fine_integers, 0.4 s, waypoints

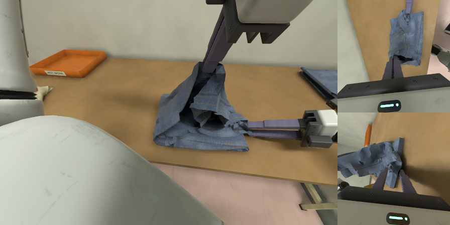R 489 -69 843, -15 85 -50, 26 -45 -85, 43. L 387 114 1066, 39 25 -88, -74 -48 -47, 3. Base. Head 35 48. Camera 135 45 1180, 55 38 -74, 57 -82 0
48895,-6930,84295,-20633,-3692,31,4336,38719,11351,106571,-23694,12889,-3180,294,0,0,0,6113,8368

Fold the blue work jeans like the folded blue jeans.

48821,-6448,84069,-20636,-3685,17,3336,38693,11332,106633,-23684,12894,-3190,0,0,4,5,6111,8367
